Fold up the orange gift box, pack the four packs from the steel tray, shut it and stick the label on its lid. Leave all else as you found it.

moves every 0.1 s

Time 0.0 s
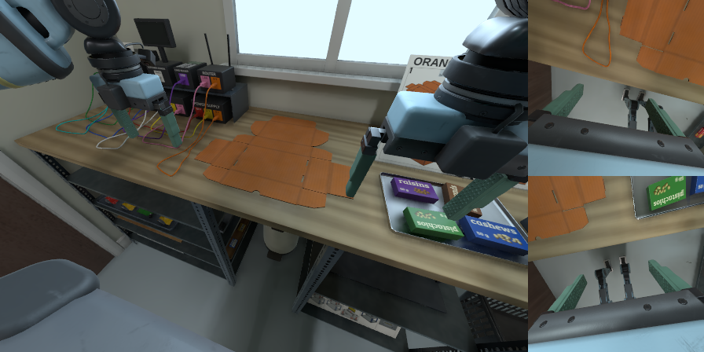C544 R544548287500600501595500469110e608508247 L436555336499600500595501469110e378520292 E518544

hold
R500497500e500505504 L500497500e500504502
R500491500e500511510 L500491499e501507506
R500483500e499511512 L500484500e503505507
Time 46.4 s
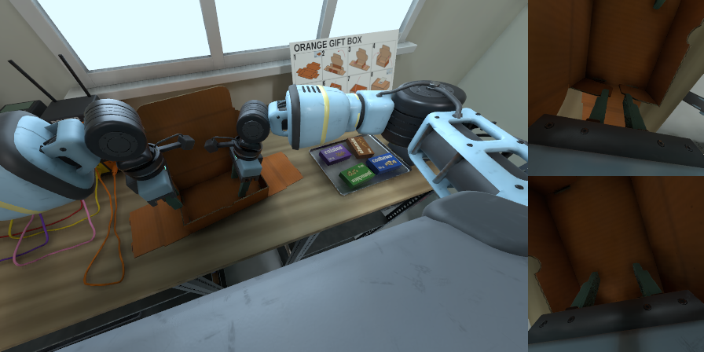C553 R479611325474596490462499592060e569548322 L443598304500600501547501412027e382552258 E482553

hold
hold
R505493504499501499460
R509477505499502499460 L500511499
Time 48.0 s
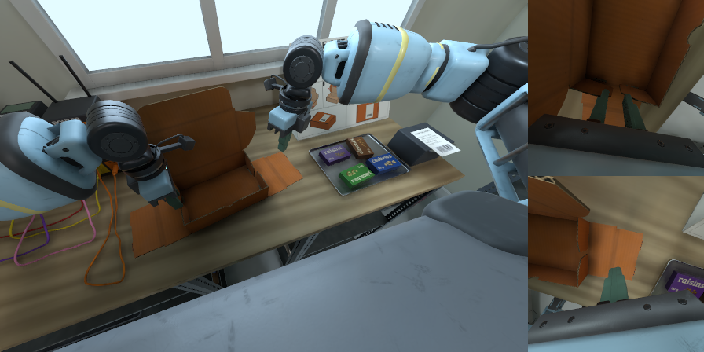C553 R514589342492600501568505573000e591532317 L443598304500600501548501412026e382552258 E482553

R534519523498526493500
R526525517499519495500e507507498
R515530511499512497500e502508500
R506531505
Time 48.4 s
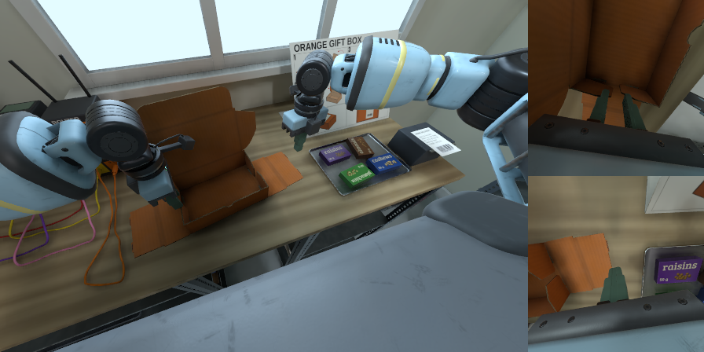C553 R526598350499600499587501549000e594535315 L443598304500600501548501412026e382552258 E482553

R501529502500501500500
R500525501
R499518500
R499513500
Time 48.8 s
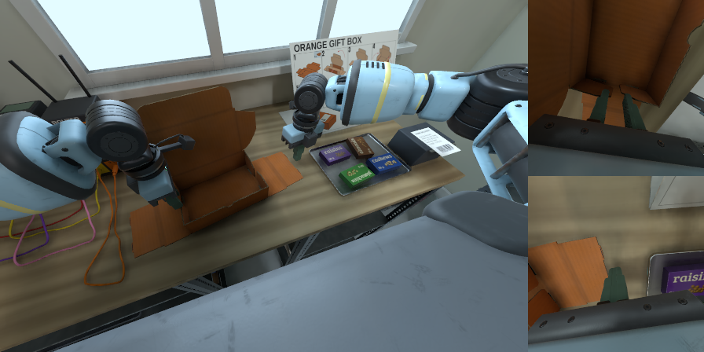C553 R526609350499600499588501548000e594540316 L443598304500600501548501412026e382552258 E482553

R500511501
R500510501
R500507501
hold
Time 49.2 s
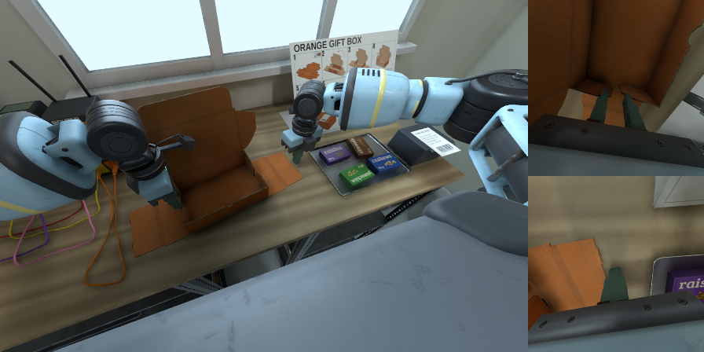C553 R526612350499600500587501548000e594542316 L443598304500600501548501412026e382552258 E482553

hold
R495501498
R491500496
R491500496500500500500
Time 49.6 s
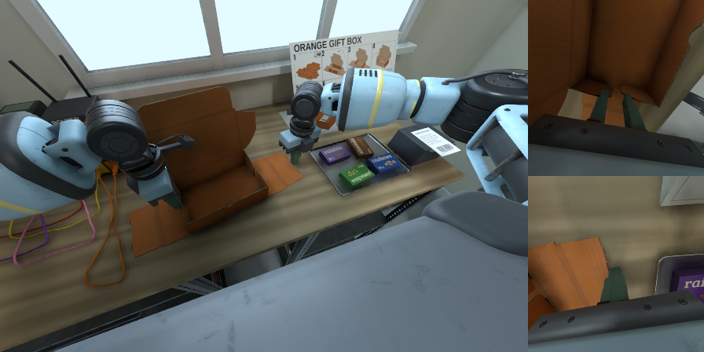C553 R524612349500600500587501549000e593542316 L443598304500600501548501412026e382552258 E482553

hold
hold
R498500499
R497500499499500501500
R496498499497500506500
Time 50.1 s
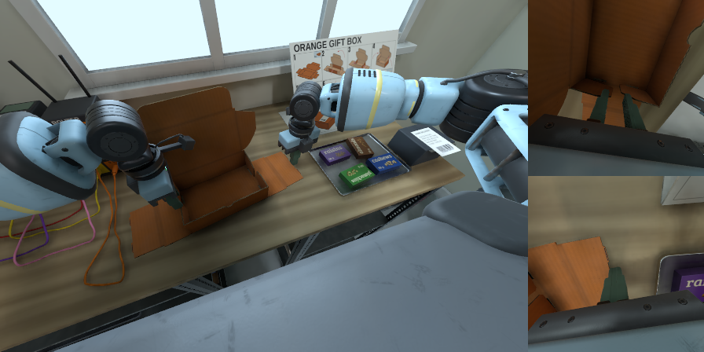C553 R524612349499600499588501548000e592542316 L443598304500600501548501412026e382552258 E482553

R496496499494500514500e517503493
R496495499491500522500e526508488
R496495499488500528500e529515485
R495494498487500531500e527519484
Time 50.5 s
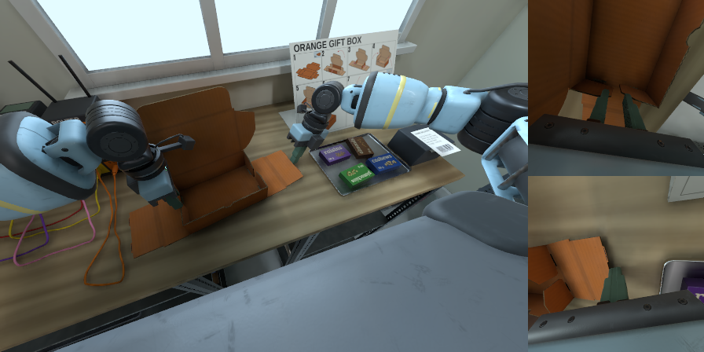C553 R523610348466593485581537545000e601546312 L443598304500600501548501412026e382552258 E482553

R494493498488500531500
R492492498490500527500
R489491496492500521500
R486488494494500513500
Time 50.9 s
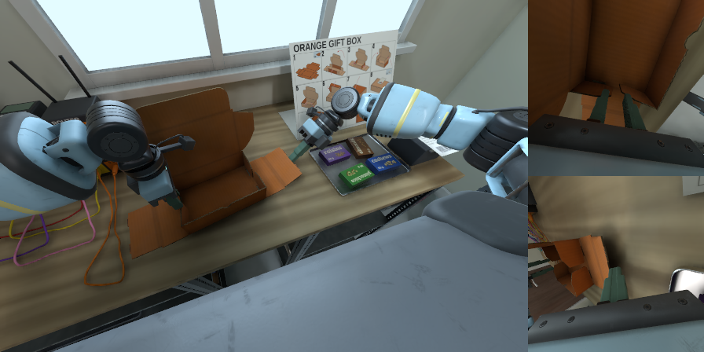C553 R521607347438574475564566538000e608554307 L443598304500600501548501412026e382552258 E482553

R485485492497500506500
R485480492
R484476492
R482477491e497488504
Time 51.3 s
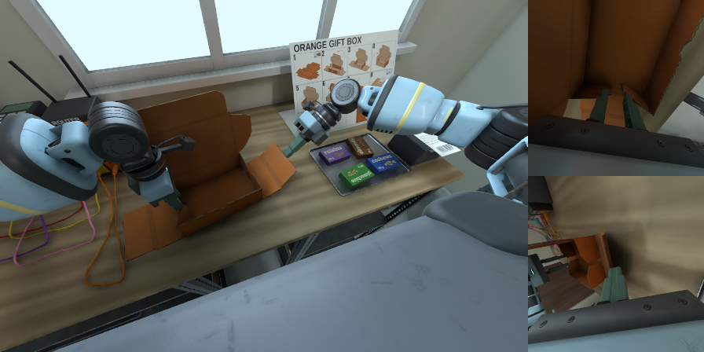C553 R515599344434570473561571537000e608552307 L443599304500600501547501412027e382552258 E482553

R481480490
R487489493
R494496497
hold
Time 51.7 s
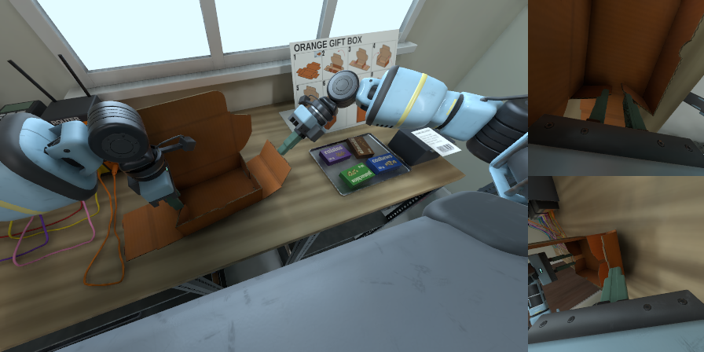C553 R511593342434570473561571537000e607549308 L443599304501600501547501412027e382552258 E482553

hold
R503509501 L499509499
R506517502 L499511499
R504521501
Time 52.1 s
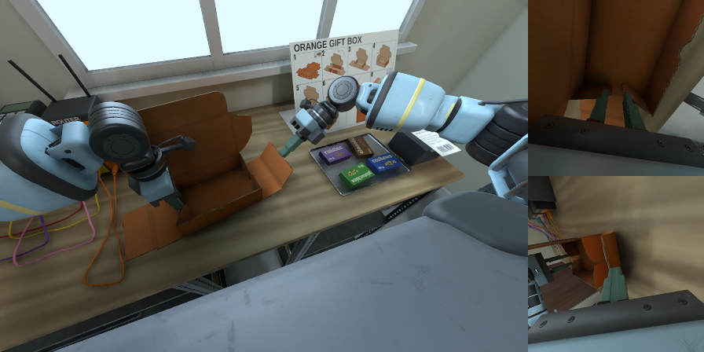C553 R512596342434570473560571537000e607550308 L443599304501600501547501412026e382552258 E482553

R499520499
R496515497
R495508497
R493498496
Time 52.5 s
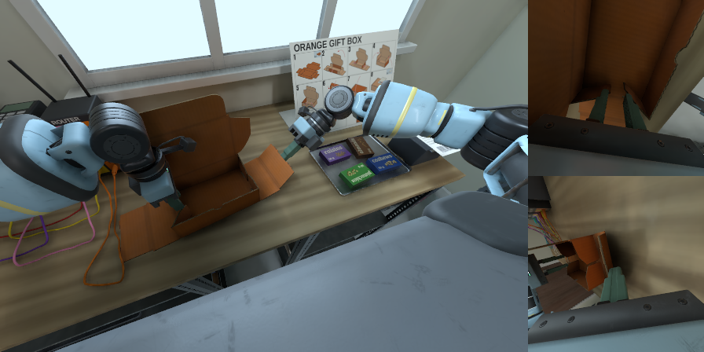C553 R511602341434570473560571537000e607553308 L443599304501600501547500412027e382552258 E482553

R492486497
R489481495
R487481494
R491487496
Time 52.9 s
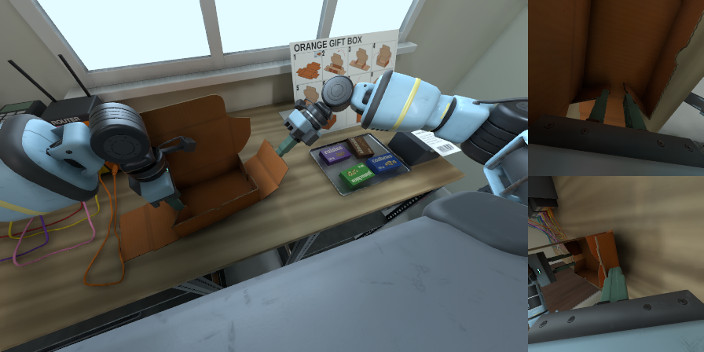C553 R507594339434570473561571537000e606551309 L443599304500600501547500412027e382552258 E482553

R496495499
hold
hold
L494507498
L490505496
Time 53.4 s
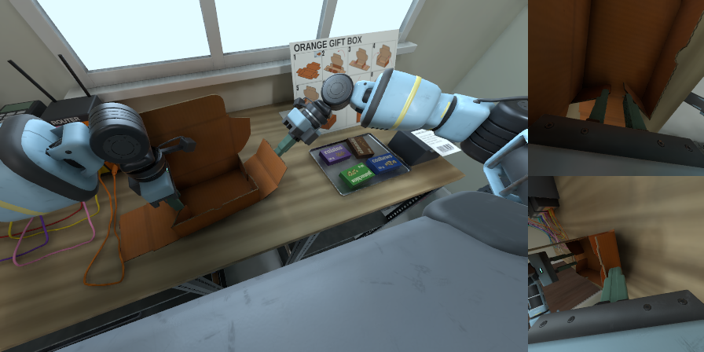C553 R507594339434570473561571537000e605550309 L443599304501600501547500412027e382552257 E482553

L487503495
L487503494
R500501500 L487503495
R500501500 L488504495
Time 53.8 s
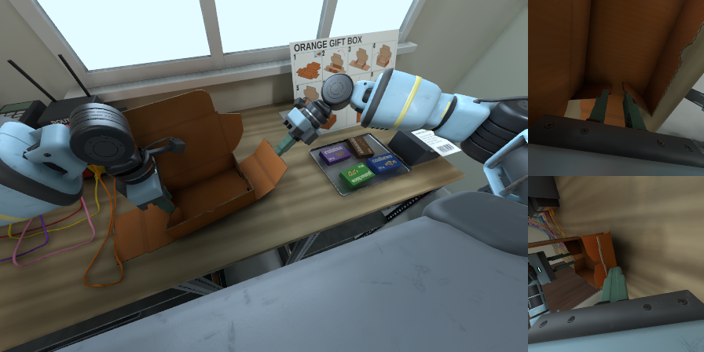C553 R507593339434570473561571537000e606550309 L439598302501600501547500412027e378552254 E482553

hold
hold
hold
L498506500
L498507500499500501493
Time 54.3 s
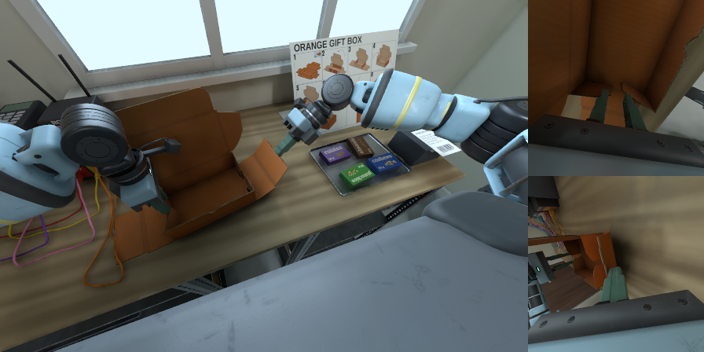C553 R507594339434570473561571537000e606550309 L437598301501600501547500412027e377552252 E482553

R498502500 L498510499
R498504500500501500500 L499512499
R497503499 L500514499
R495501498e499497501 L500515499499500500500
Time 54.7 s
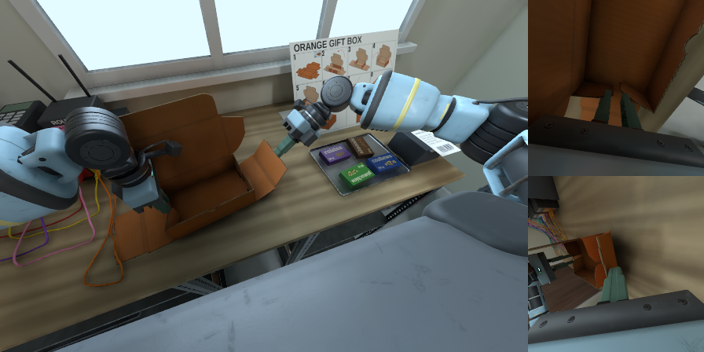C553 R506595339434570474561571536000e605551309 L437599301500600501547501412018e377553252 E482553

R492497496e497495502 L499515499
R490494495
R492495497
hold
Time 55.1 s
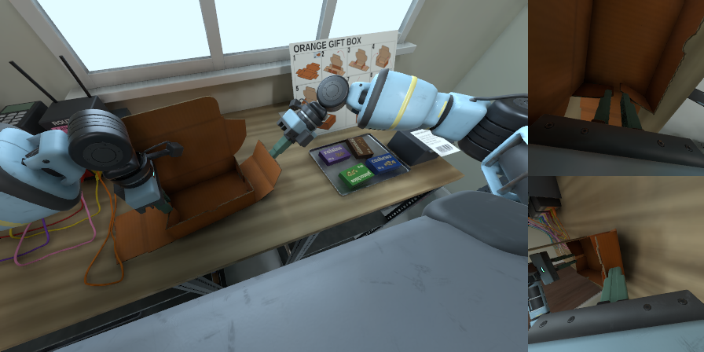C553 R503593337434570474561571536000e604549310 L437600301500600502547502412018e377553253 E482553

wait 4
R498500501
hold
hold
hold
R496505501499500503540
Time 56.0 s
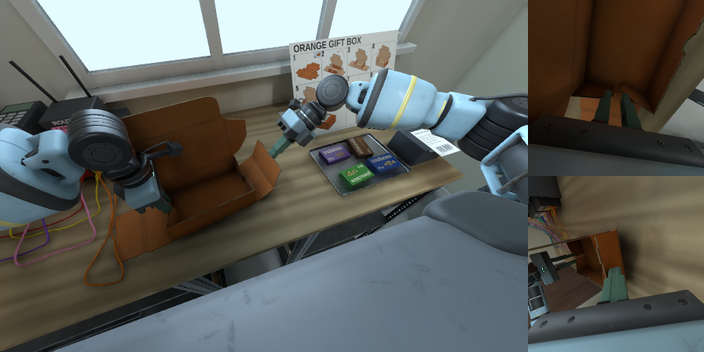C553 R503593337434570474560571536000e604549311 L437600302500600502547502412018e377553253 E482553

R493509499499501506540
R486508495498501507540
R479503490497500506535
R475502488497499504500
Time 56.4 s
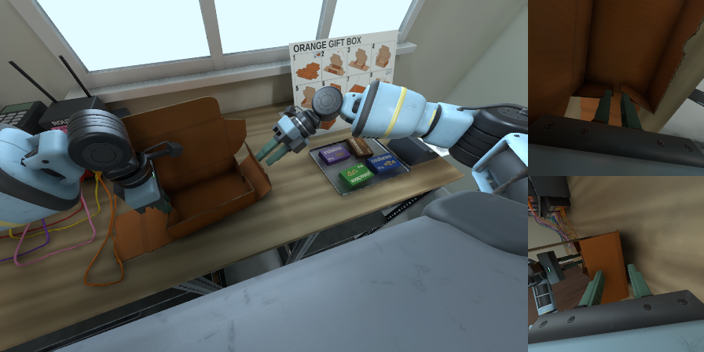C553 R496595334427563472554577534048e603554310 L437600301500600502547502412018e377553252 E482553

R475503487498499502500
R476504488500500500500e487499507
R477503488502500497500
R478501487504500492500
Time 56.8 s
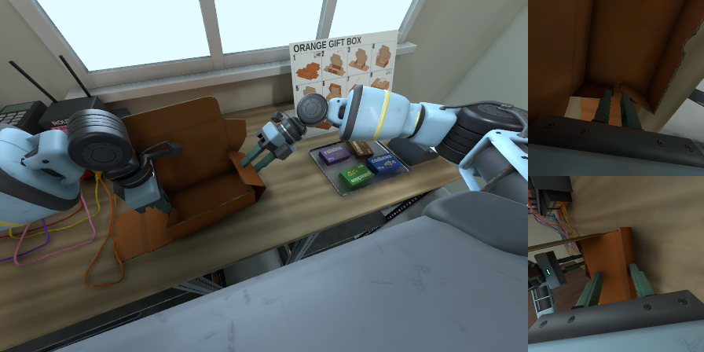C553 R487596329428564473555576534049e597554313 L437600301500600502547502412018e377553253 E482553

R479500487505500489500
R487500492504500492500
hold
R498502500
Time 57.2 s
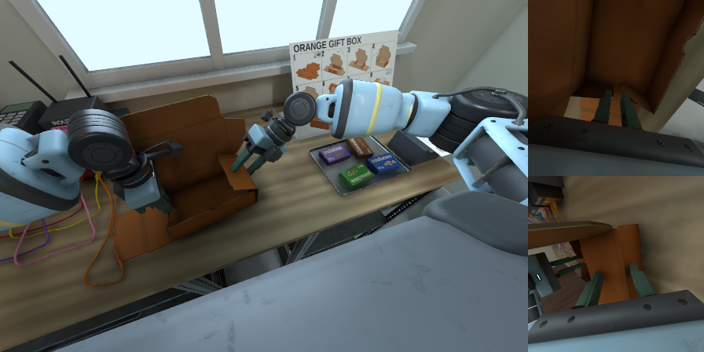C553 R483595326434571476562569538049e592549316 L437600301500600502547502412018e377553253 E482553

hold
R497502499500500498500 L498514498498500500506
R495505498505501490500 L498513498
R493507497512502481500 L498512498
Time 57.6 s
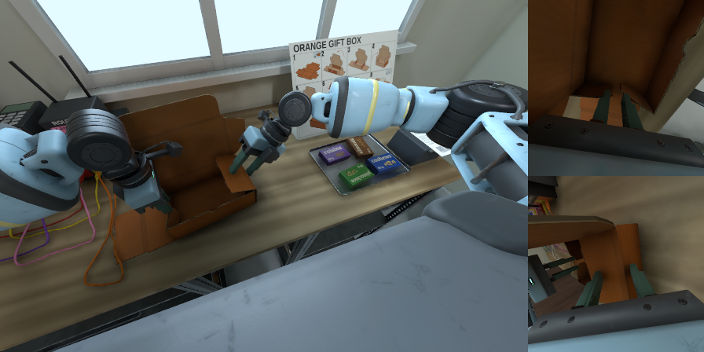C553 R481596325441579481568561540049e589546317 L437600301500600502547502412020e377553252 E482553

R493509499516502476500e461462511 L498512498
R494511502518503474500e453462509 L497511498
R494512504517503476500e454468505
R495512506516503480500
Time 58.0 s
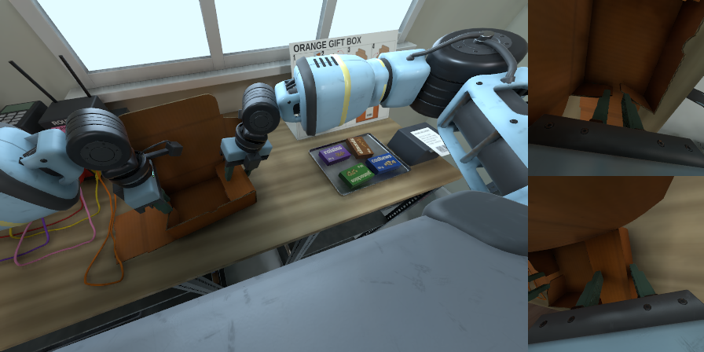C553 R480600326472596505585522548049e572532321 L437600301500600502548502412021e377553253 E482553

R496512506513502484500
R497512504509502488500
R498508503505501493500
hold
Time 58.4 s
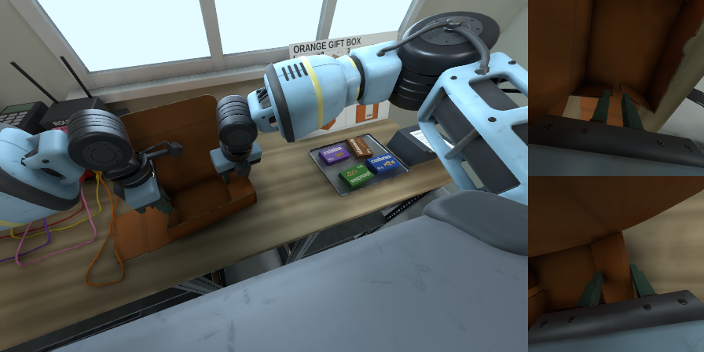C553 R479604328487598517588503547049e559528321 L437600301500600502548501412021e377553253 E482553

R499503502500500500497
R499502501500500500496
hold
hold
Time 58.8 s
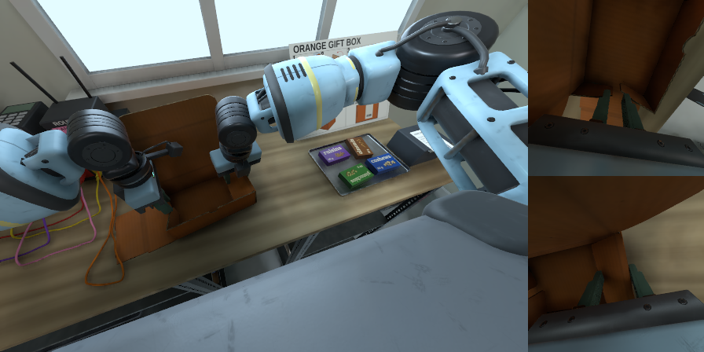C553 R479604328488598518588503547046e559527321 L437600301500600502548501412021e377553252 E482553

R500506506508500504490
R502509511518501507490
R501509510521501509490
R500507510521500510492 L498511499
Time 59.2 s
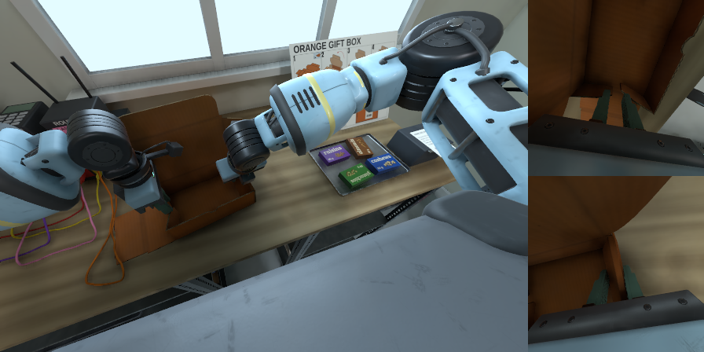C553 R480606331479589541588500547027e561528321 L437600302500600502548502412022e377553253 E482553

R498505508520500510500e504508502 L499505500499500500500
R499502505513500507500e501505501 L499504500
hold
hold
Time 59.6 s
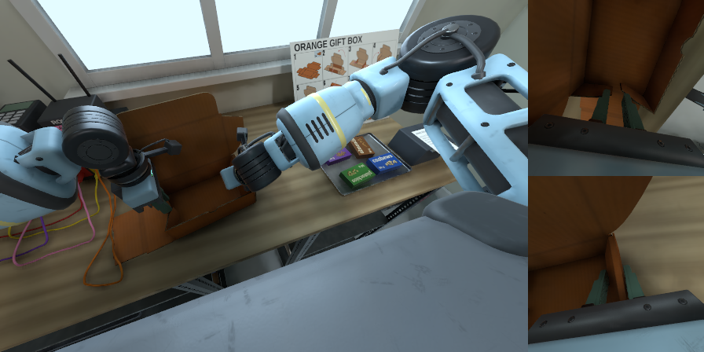C553 R479606332471579554588500547028e562529321 L437598301501600502548501412022e377552252 E482553

R500500500500500500500 L500500500500500500500
R500501500
hold
L500503500
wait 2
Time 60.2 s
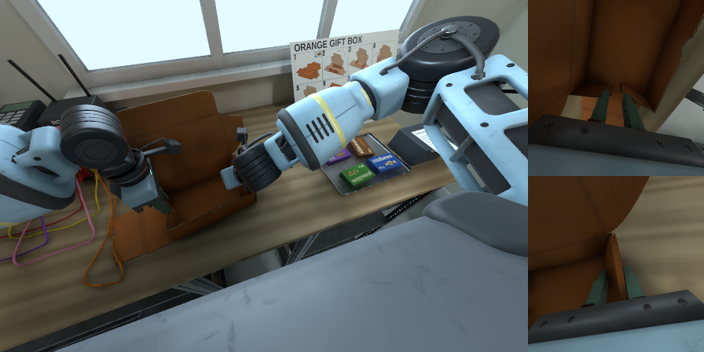C553 R479606332471579554588500548028e562529321 L437598301501600502548502412024e377552252 E482553

R501501502502500501500
R502502504506501503500
R502502504506501503500 L501504500499500501500
hold
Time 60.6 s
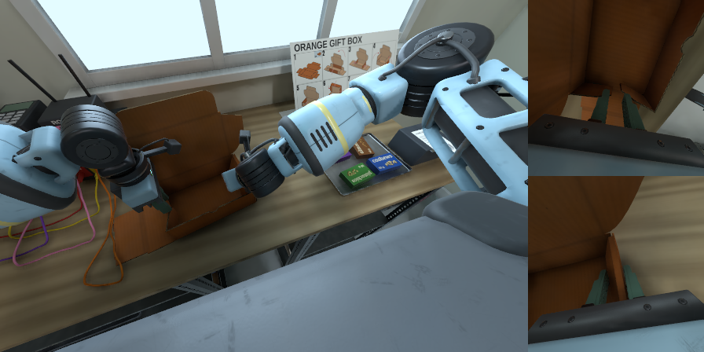C553 R480606332468575558588501547028e563531321 L437598301500600502548502412024e378552252 E482553

hold
hold
L500502500
L500500500
hold
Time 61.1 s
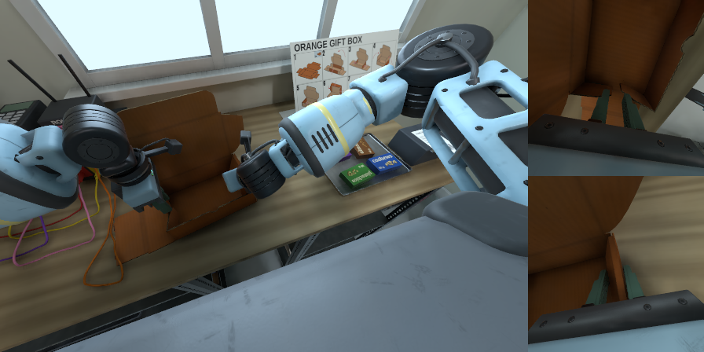C553 R480606332468575559588501547028e563531321 L437598301500600502548501412024e378552253 E482553

R500500501
hold
hold
hold
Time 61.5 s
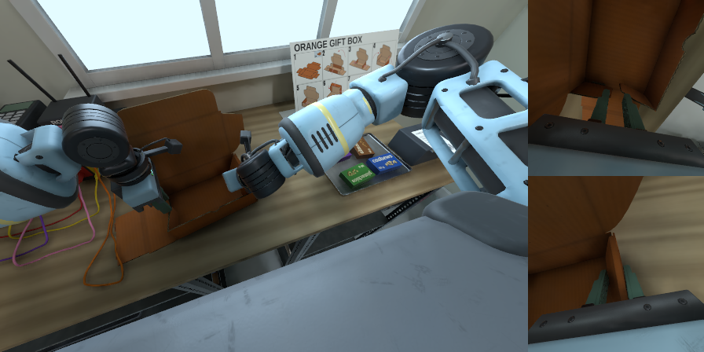C553 R480606333468575559588500547028e563531321 L437598301500600501548501412024e378552253 E482553

R502499502500500500490
R505498503500500500490
R506498503501500499472
R505499502
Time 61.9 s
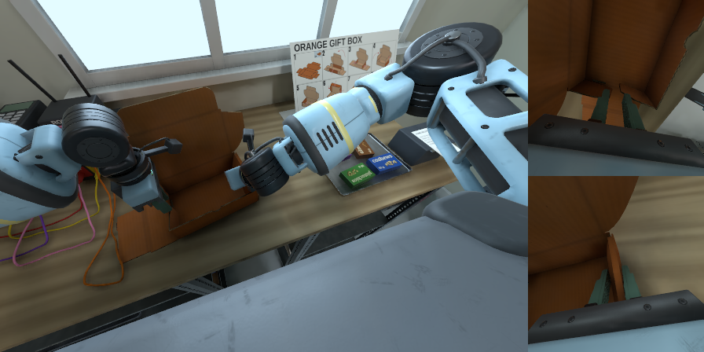C553 R481605333468574559588501548021e565531321 L437598301500600502548501412023e378552253 E482553

R502500502500501499500
R501501501
hold
hold
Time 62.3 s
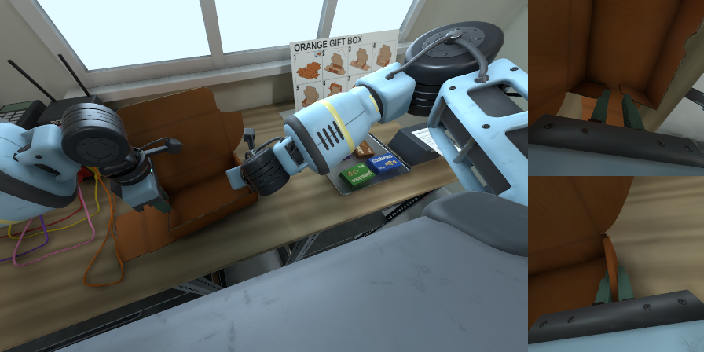C553 R482605334469574559588499547009e565530321 L437597301500600501548501412024e378552253 E482553

hold
hold
R499504500499500500509
R498508499
R499511499e497504501
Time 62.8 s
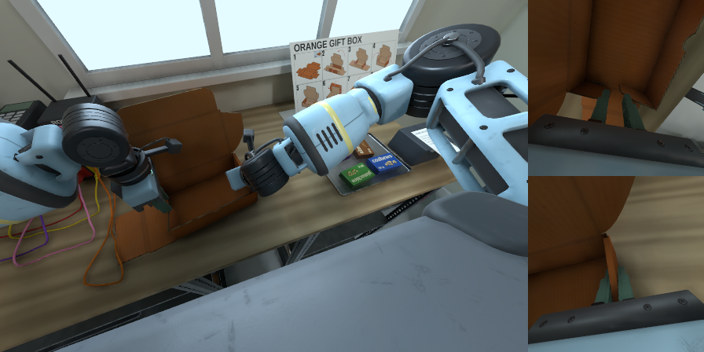C553 R481606334468574559588499548009e565531321 L437598301500600502548501412024e378552253 E482553

R500514499499501500500
R500517499
R500520499
R499513501500500500509
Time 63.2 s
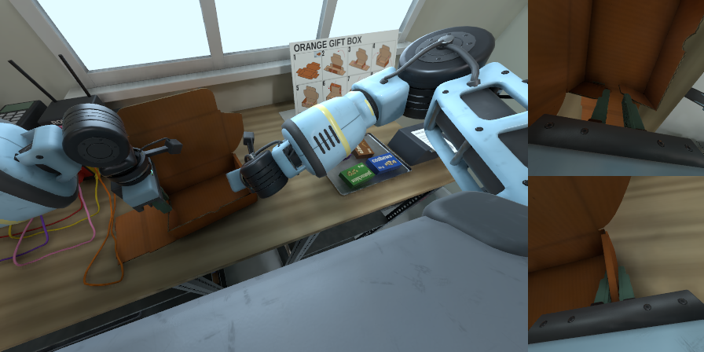C553 R482608334469575558588500547010e564532322 L437598301500600502548501412023e378552253 E482553

R499513501
hold
hold
hold
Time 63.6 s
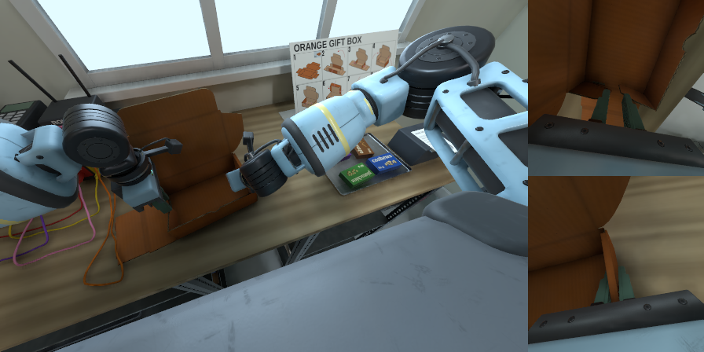C553 R482608334470576557588500547010e564532322 L437598301500600502548501412023e378552253 E482553

R500505501501500501490 L499488501499500500477
R501499501501500500500 L497476500499497500500
R503497501501501500500 L492478497500488500500
R505498500 L486488492500478500500
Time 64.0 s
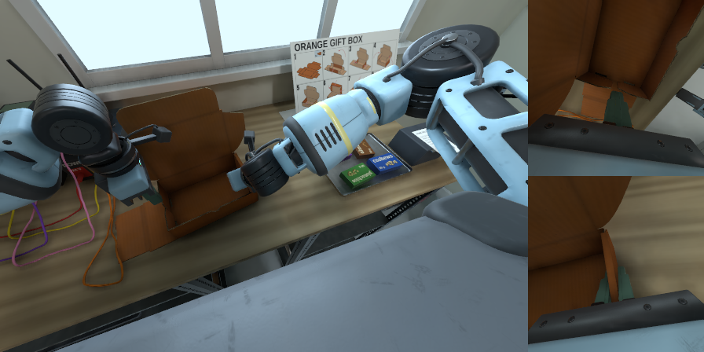C553 R483607333470576558589499547009e565531321 L435590300500600501558501419000e377549252 E482553

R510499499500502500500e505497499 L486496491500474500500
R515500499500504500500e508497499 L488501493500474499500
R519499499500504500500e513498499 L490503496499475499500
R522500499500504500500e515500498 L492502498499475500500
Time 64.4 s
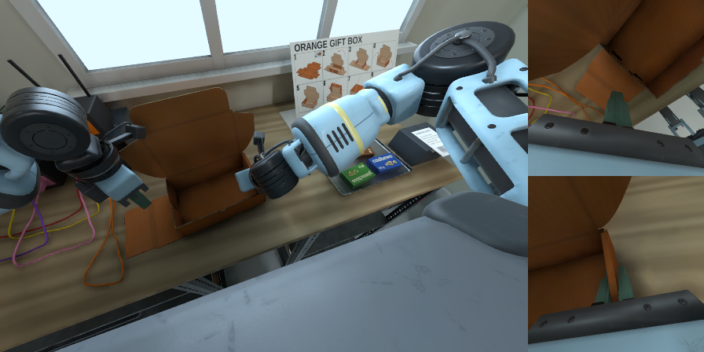C553 R488607333473576559590499543009e569530321 L431590297500600501582500443000e373549247 E482553

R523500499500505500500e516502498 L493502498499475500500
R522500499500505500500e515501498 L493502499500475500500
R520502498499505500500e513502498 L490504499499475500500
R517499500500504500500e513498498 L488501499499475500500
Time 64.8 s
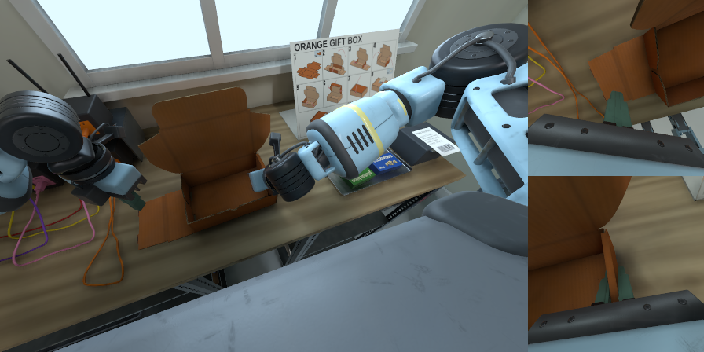C553 R499607332478576561594499535010e576531320 L426591297500600500598500482000e372549245 E482553

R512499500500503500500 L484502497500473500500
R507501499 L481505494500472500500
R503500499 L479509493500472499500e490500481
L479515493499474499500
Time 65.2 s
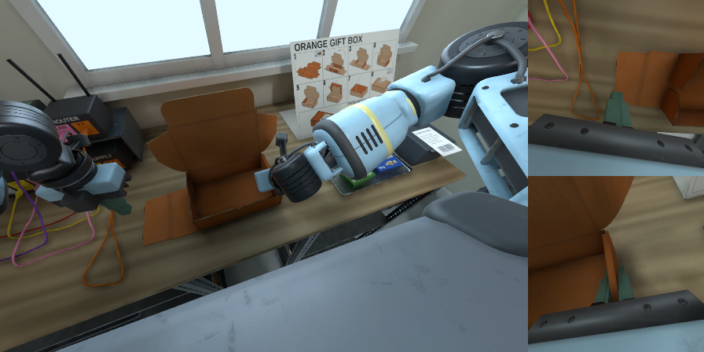C553 R501607332479576561594500534010e578530319 L419593294501600500598499519000e368549238 E482553

L486522495499483500500
L494526498500493500500
L499518500
L500507500
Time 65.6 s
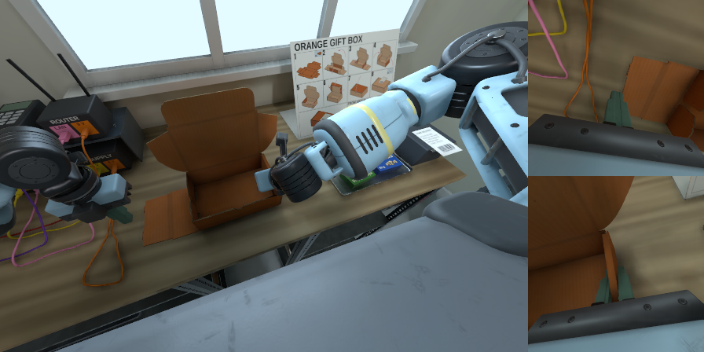C553 R502607332479576561594499534009e579530319 L416602293501600500594499534000e367553234 E482553

hold
L500500500
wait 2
R500501500
R501501499
hold
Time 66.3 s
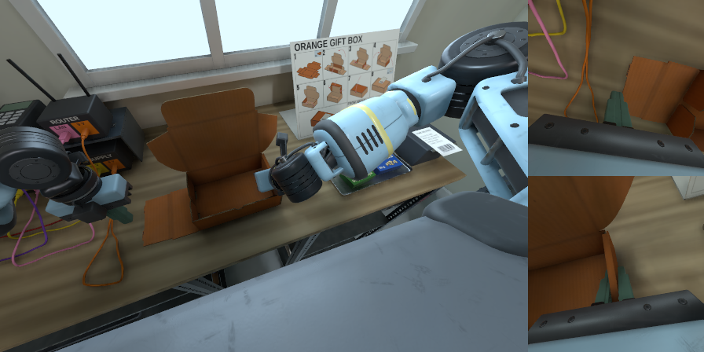C553 R502607332479576561594499533009e579530319 L416602293501600500594499534000e367553234 E482553

hold
hold
R500507500 L499512501500500501500
R500512500 L498522503
R500513500 L498522502
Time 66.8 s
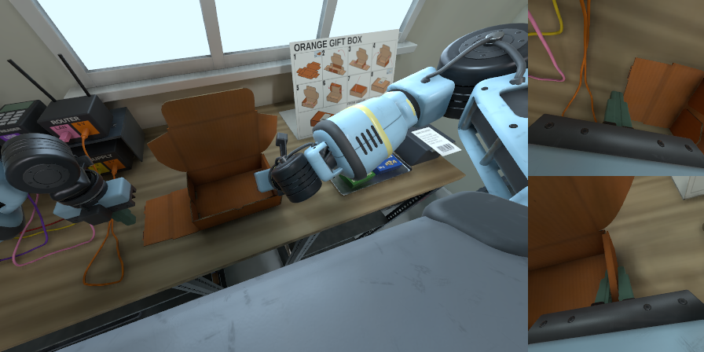C553 R502607332479576561594499533009e578531320 L415606294500600500594500534000e367555235 E482553

R500513500500500500500 L498515502
L499512502
L500510502
L500505501
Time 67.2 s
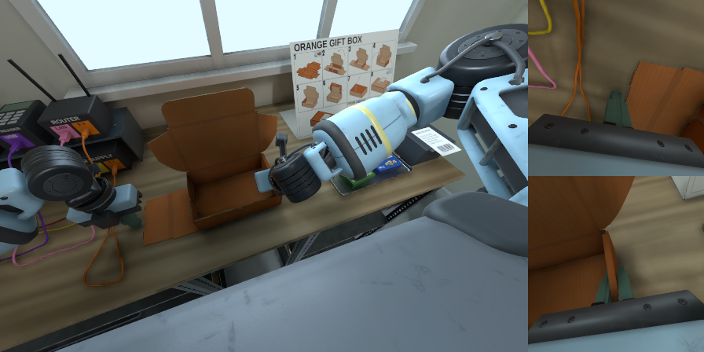C553 R502607332479576561594499533009e578531320 L415612294500600500594500534000e367557234 E482553

hold
hold
L505501502
L510500504
L509500504
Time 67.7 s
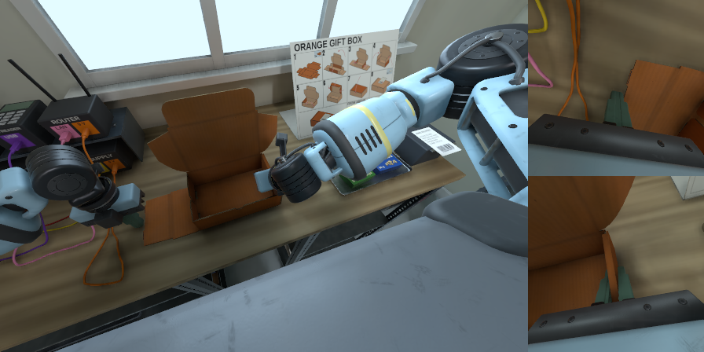C553 R502607332479576562594499533009e578531320 L416612295500600500594500534000e368558236 E482553

L504500502
L502500501500501500500
hold
hold
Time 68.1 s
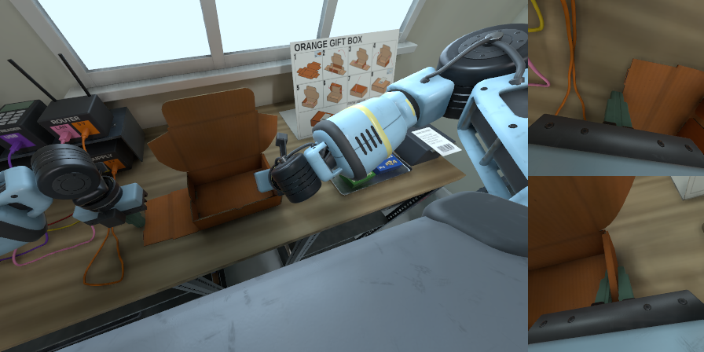C553 R502607332479576562594499533009e578531320 L417612295499600500594501533000e368558237 E482553

L503500502
L503499502501500498500
L503498502503500493500
L503496502506500486500
L504496502510500478500e486499464
